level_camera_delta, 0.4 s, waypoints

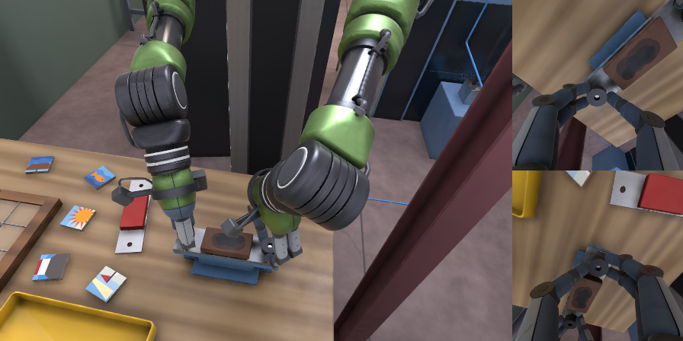R -103 478 302, 1 100 0, -33 0 95, 22, tips 0 -20 145, 12 19 147, -12 18 147. L 40 479 280, 0 100 0, -52 0 86, 22, tips 0 20 145, 12 -19 147, -12 -19 146. Base. Camera 558, 3 73 68, 100 -4 0

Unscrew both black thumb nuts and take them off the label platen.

R501500502499414500483t500513496i500489497m500490497 L500501499499414500483t500488496i500508498m500507499 B500500500
